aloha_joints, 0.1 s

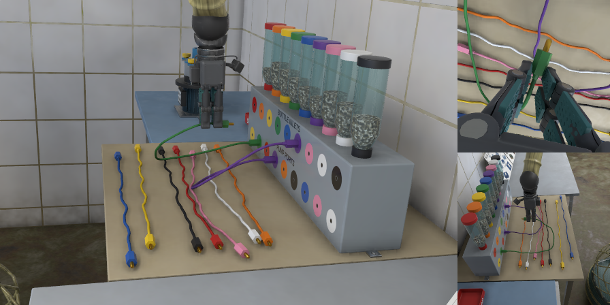R joints 116 20 32 105 -73 -39 73, 720 -118 154, 4 -1 -100, -14 -99 0, 16. Torso joints 806. Base. Camera 326 -1335 503, 32 89 -32, 94 -33 5
[2.029, 0.343, 0.553, 1.825, -1.270, -0.686, 1.268, 0.15, 0.806, 0.000, 0.000, 0.000]

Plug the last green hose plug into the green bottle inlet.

[1.977, 0.348, 0.601, 1.688, -1.210, -0.748, 1.117, 0.07, 0.805, 0.000, 0.000, 0.000]
